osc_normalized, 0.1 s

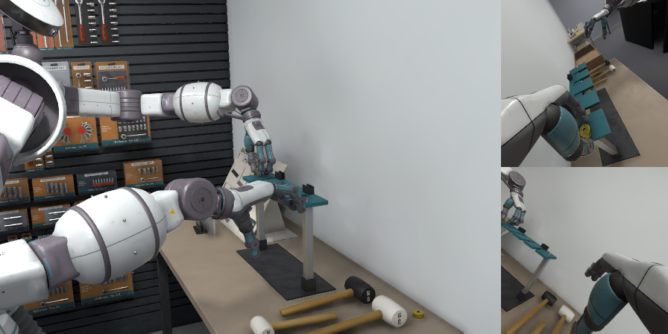R 563 -423 301, 55 15 -82, 79 21 57, 119, tips 21 -14 152, 30 130 154, 6 130 155. L 768 177 293, -1 2 -100, -16 99 2, 34, tips 21 -31 153, 30 -85 155, 5 -85 154. Base. Camera 114 -1455 693, 35 91 -22, 93 -37 -4

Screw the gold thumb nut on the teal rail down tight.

[0.000, 0.000, 0.000, 0.000, 0.000, 0.000, -1.00, 0.000, 0.000, 0.000, 0.000, 0.000, 0.000, 0.000, 0.000, 0.000, -0.004, -0.002, -0.004, -0.003, 0.001, 0.211, 0.43, 0.000, 0.000, 0.000, 0.000, 0.000, 0.000, 0.000, 0.000, 0.000, 0.000, 0.000, 0.000]
